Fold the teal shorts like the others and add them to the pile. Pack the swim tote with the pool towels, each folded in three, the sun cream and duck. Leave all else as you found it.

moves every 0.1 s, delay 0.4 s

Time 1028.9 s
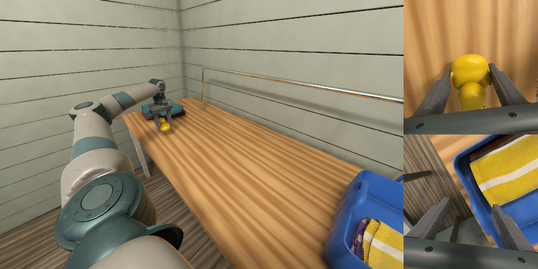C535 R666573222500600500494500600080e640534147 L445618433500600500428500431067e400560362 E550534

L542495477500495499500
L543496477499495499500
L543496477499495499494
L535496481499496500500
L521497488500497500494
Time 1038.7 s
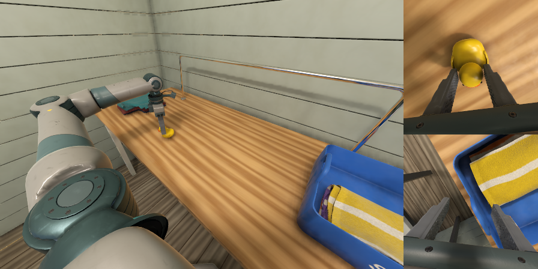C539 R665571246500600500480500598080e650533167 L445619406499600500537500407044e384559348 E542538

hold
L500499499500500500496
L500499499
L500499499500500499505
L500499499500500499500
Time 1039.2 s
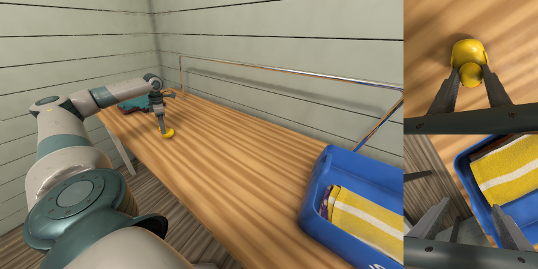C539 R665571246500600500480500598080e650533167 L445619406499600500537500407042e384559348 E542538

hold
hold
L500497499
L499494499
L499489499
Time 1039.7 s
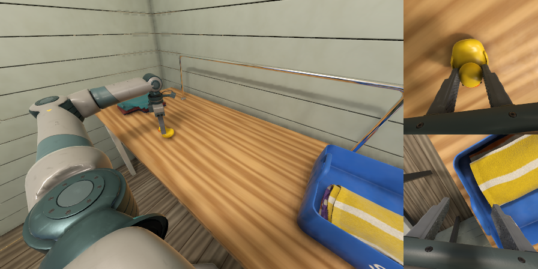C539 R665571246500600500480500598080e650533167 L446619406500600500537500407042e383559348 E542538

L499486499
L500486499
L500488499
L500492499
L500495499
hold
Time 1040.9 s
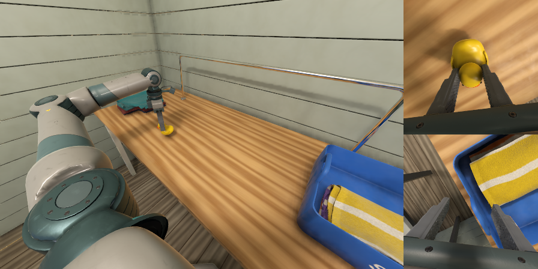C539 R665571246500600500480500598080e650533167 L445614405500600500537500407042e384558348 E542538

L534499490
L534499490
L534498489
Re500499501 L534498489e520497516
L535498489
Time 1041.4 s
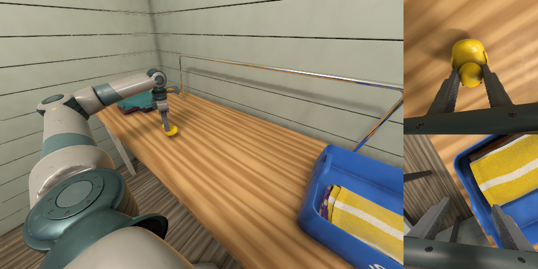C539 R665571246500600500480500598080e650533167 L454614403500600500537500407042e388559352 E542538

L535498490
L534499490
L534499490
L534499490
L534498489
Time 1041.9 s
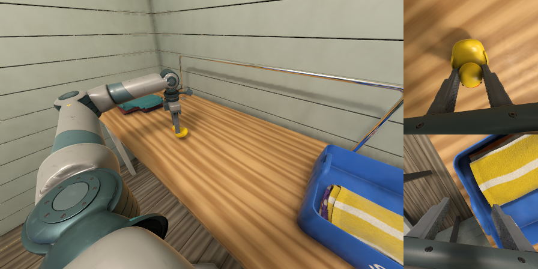C539 R665571246500600500480500598080e649532167 L469613399500600500537500407042e396558358 E542538

L534498489
L534498490
L534498490
L534499490
L534499489e531497514
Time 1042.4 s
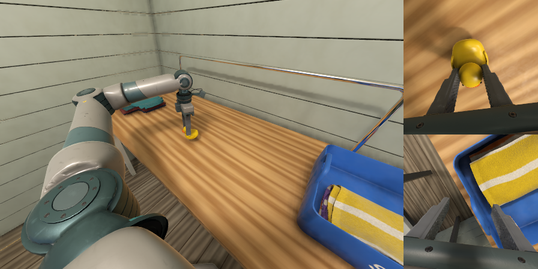C539 R665571246500600500480500598080e649532167 L484613395500600500537500407042e405558365 E542538

L534499489e531495513
L534498490
L534498490
L534498490
L534498489
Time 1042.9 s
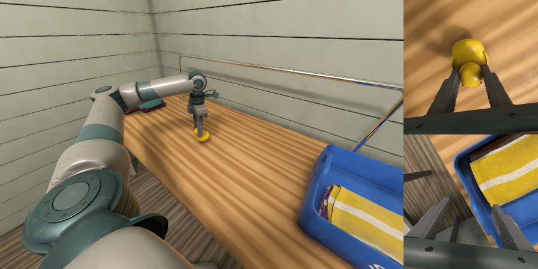C539 R665572246500600500480500598080e649533167 L499613391500600500537500407042e417558371 E542538

L534498489
L534498489
L534498490
L534498490500501500500
L534497490
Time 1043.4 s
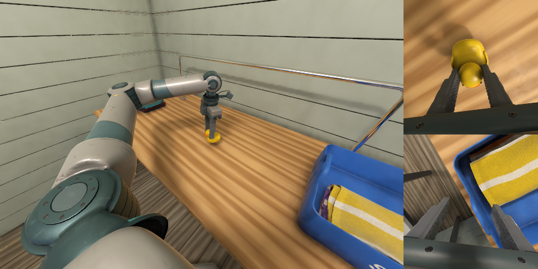C539 R665571245500600500480500598080e649532167 L514613387500600500537500407042e430556375 E542538

L534497489
L534497489
L534498489
L533498490e534495502
L533498490e535494501
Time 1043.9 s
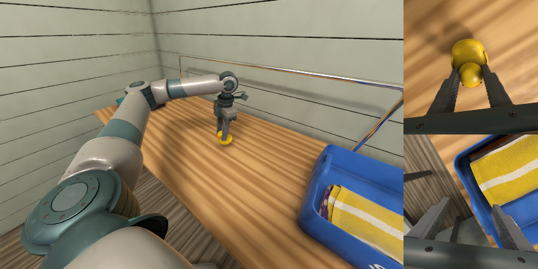C539 R665571245500600500480500598080e649532167 L528612383499600500536500407042e445556378 E542538

L533497490e536495500
L534496489
L534497489
L534497489
L533497490
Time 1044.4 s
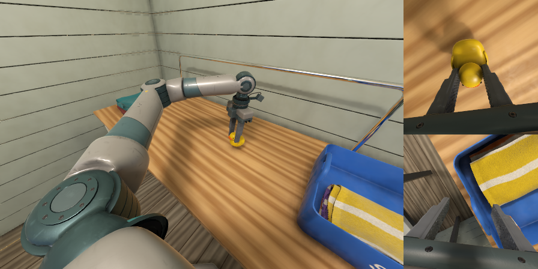C539 R665571245500600500480500598080e649532167 L543611379499600500536500407042e459554379 E542538

L533497490501501499500
L533497490
L533497490
L531497490
L528497491
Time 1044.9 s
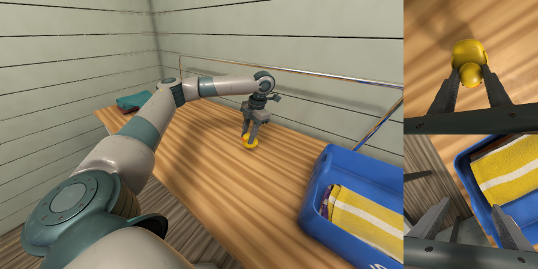C539 R665571245500600500480500598080e649532167 L558610374499600500536500407042e474553378 E542538

L522497493
L517497495
L509498497
hold
hold
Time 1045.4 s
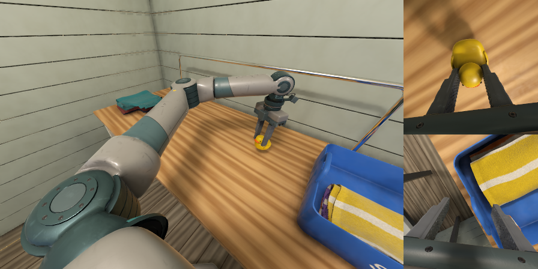C539 R665571245500600500480500598080e649532167 L571609370500600501535501406042e487552375 E542538

hold
hold
hold
L498499500
hold
hold
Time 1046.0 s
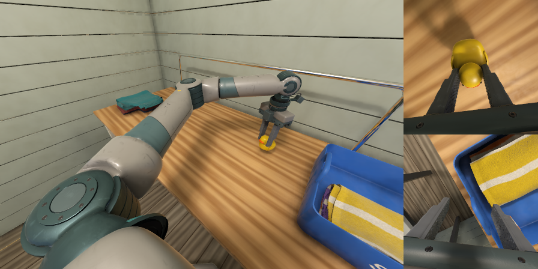C539 R665571245500600500480500598080e649532167 L574609370500600501535501406042e489552375 E542538

L501494500
L505487499
L510478497500501500500
L514472494500501499500e518483493
L517469493e518482492
L518469492500501498500e519481491
L518470492
L519471492
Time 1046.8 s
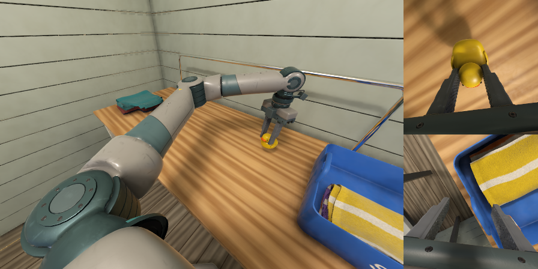C539 R665571245500600500480500598080e649532167 L577603369500600500535500406042e493549373 E542538

L520472490500501499500
L520473489501501498500
L521474488
L522473488501501498500
L523473487
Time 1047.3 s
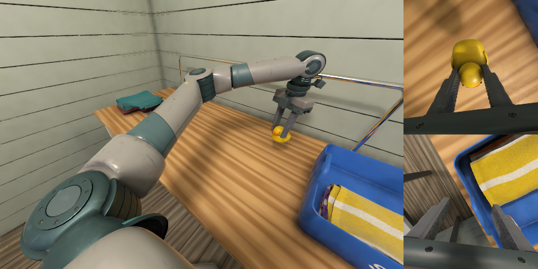C539 R665571245500600500480500598080e649532167 L585591366502600500534500406042e501542369 E542538

L524474486500501498500
L524476485501500498500
L525478484501500498500
L525483483501500498500
L526488482e525492479
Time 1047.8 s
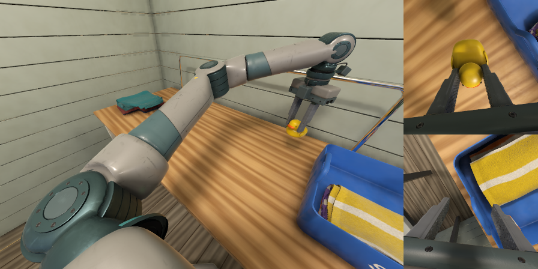C539 R665571245500600500480500598080e649532167 L595580360504600501532500405042e511536363 E542538

L526493481501501498500e526493479
L527496481e527495477
L527498480e529497475
L528498479500500499500
L528498478
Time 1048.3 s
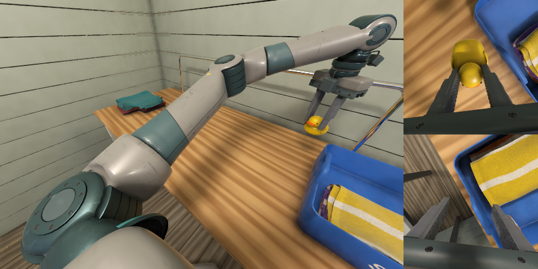C539 R664571245500600500480500598080e649532167 L607574353506600502532500405042e521531355 E542538

L528498477500500498500
L527499477
L526500477
L525502476
L526505475
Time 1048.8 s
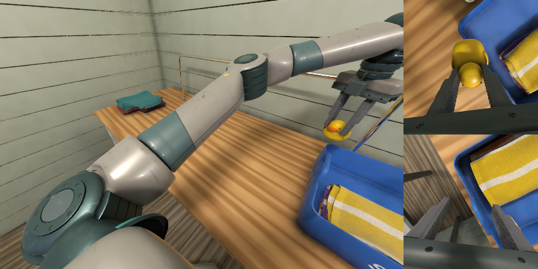C539 R664571246500600500480500598080e648532167 L619573344507600502531500405042e533530344 E542538

L526510475501500500500
L525516476
L521520479500500501500
L516522483
L510525488
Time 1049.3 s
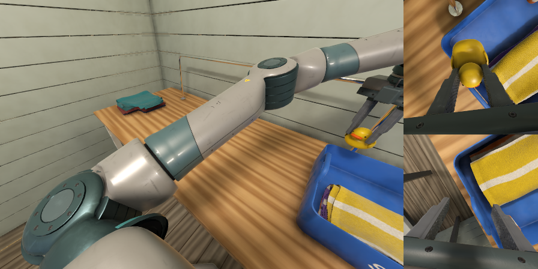C539 R664571246500600500480500598080e648532167 L632575334507600502531499405042e544531330 E542538

L504527492500500501500
L500531495
L499534496499500502500e506517496
L498536497
L498536497499500502500
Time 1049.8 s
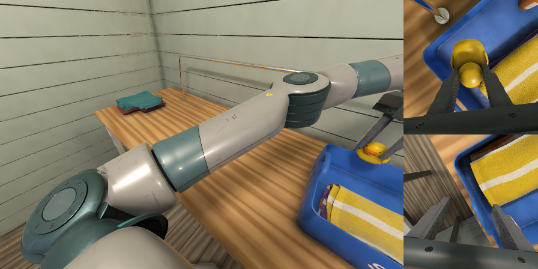C538 R664571246500600500480500598080e648532167 L639585328506600502532500405042e551536321 E542538

L497536498
L497535499499500501500
L497533499
L497529499499500501500
L497523500
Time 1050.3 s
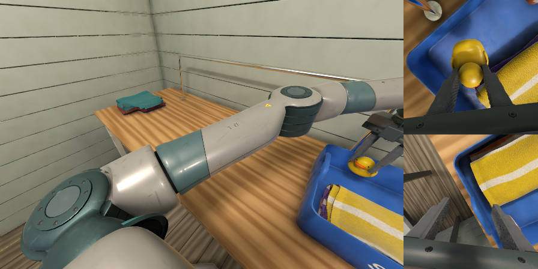C539 R664572246500600500480500598080e648532167 L639601326503600501531500405042e552544322 E542538

L497517500
L498509500
hold
hold
L498499499
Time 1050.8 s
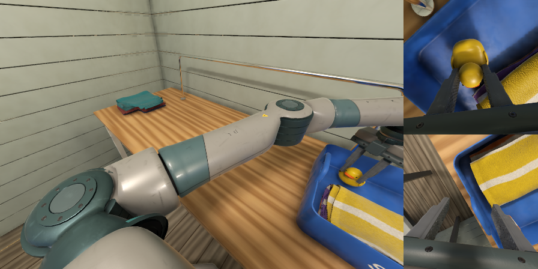C539 R664572246500600500480500598080e648532167 L639613326501600500531499405042e552552324 E542538

hold
hold
hold
hold
L497498499
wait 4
L498500500
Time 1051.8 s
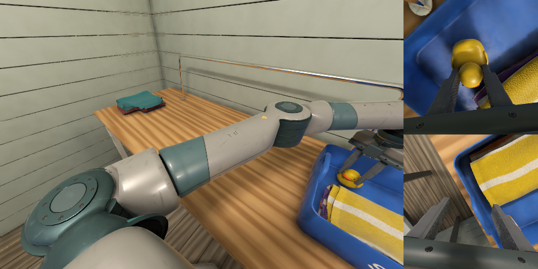C539 R664572246500600500480500598080e648532167 L639614326501600500531499405042e552553324 E542538

L498502500
L498504500
L498504499
L498504499
L498503500
L498502500
L498501500
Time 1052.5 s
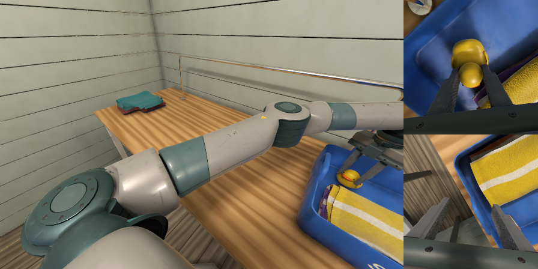C539 R664572246500600500480500598080e648532167 L639615326501600500531499405042e552553324 E542538

L497501500
L497502500
L498502500
L498502499
L498502499
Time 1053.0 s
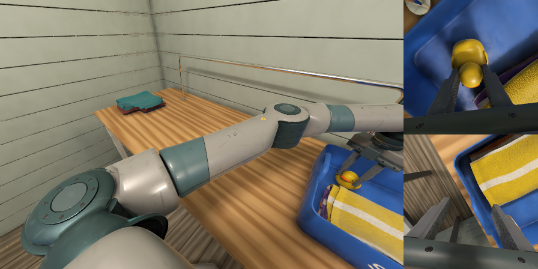C539 R664572246500600500480500598080e648532167 L639617326501600500532499405042e552554325 E542538

L498499500
L498499500
hold
L498499499
hold
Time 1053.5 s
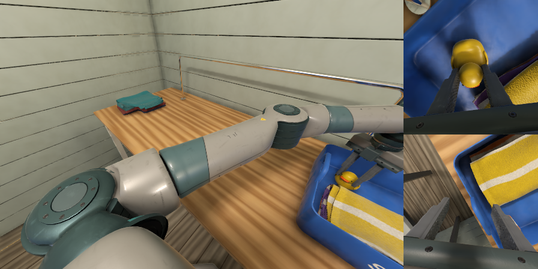C538 R664572246500600500480500598080e649532167 L639618326502600500532500405042e552555325 E542538

hold
L498499500500500500512
hold
hold
hold
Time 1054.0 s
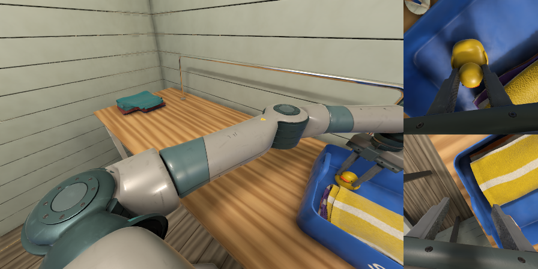C539 R664572246500600500480500598080e648532167 L639618326501600500531500405042e552555325 E542538

L498499499500500500514
hold
hold
hold
L497498500
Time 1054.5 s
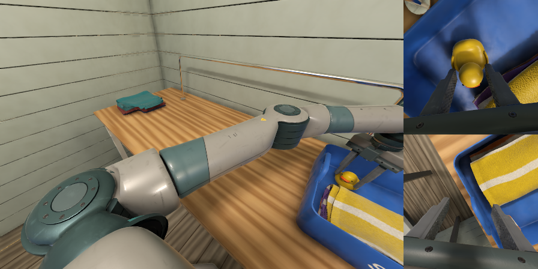C539 R664572246500600500480500598080e648532167 L639618326501600500531500405067e552555324 E542538

L497494500
L498488500500500500503
L498478500
L498469499
L498458500
